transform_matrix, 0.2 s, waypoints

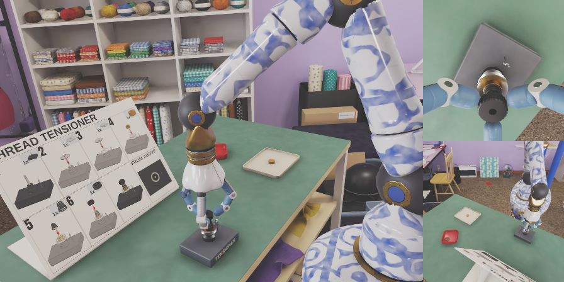R 439 65 82, -1 -1 -100, -98 21 1, 30, tips 0 -23 132, 20 11 132, -20 11 132. Base. Camera 125 623 565, 42 -81 -42, -90 -43 -7
matrix: -0.211 -0.977 -0.009 0.439 -0.977 0.211 -0.005 0.065 0.007 0.008 -1.000 0.082; gripper: 0.030; thumb: 0.000 -0.023 0.132; index: 0.020 0.011 0.132; middle: -0.020 0.011 0.132
base: 0.000 0.000 0.000

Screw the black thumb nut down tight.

matrix: -0.217 -0.976 -0.009 0.439 -0.976 0.217 -0.005 0.064 0.007 0.008 -1.000 0.082; gripper: 0.027; thumb: 0.000 -0.020 0.132; index: 0.018 0.010 0.132; middle: -0.018 0.010 0.132
